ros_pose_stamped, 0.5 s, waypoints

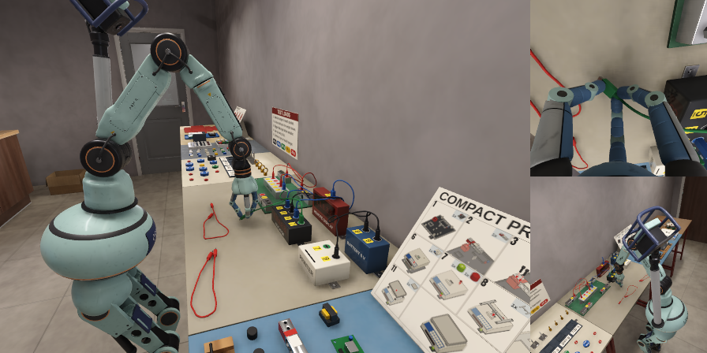R 413 -62 38, 7 -5 -100, 81 -57 8, 15, tips 0 -30 146, 8 1 144, -8 1 144. Base. Camera 236 -956 499, 25 91 -33, 96 -27 -1
pose: {position: {x: 0.4134, y: -0.0621, z: 0.0377}, orientation: {x: 0.887, y: 0.460, z: 0.019, w: 0.038}}
gripper: {position: 0.0147}
thumb: {thumb_x: 0.0000, thumb_y: -0.0303, thumb_z: 0.1462}
index: {index_x: 0.0076, index_y: 0.0014, index_z: 0.1437}
middle: {middle_x: -0.0079, middle_y: 0.0013, middle_z: 0.1439}
base: {forward: 0.0000, left: 0.0000, turn_left: 0.000}

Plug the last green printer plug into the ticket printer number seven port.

pose: {position: {x: 0.4130, y: -0.0620, z: 0.0643}, orientation: {x: 0.887, y: 0.460, z: 0.020, w: 0.039}}
gripper: {position: 0.0217}
thumb: {thumb_x: 0.0000, thumb_y: -0.0424, thumb_z: 0.1462}
index: {index_x: -0.0061, index_y: -0.0028, index_z: 0.1363}
middle: {middle_x: 0.0051, middle_y: -0.0007, middle_z: 0.1369}
base: {forward: -0.0001, left: 0.0003, turn_left: 0.000}
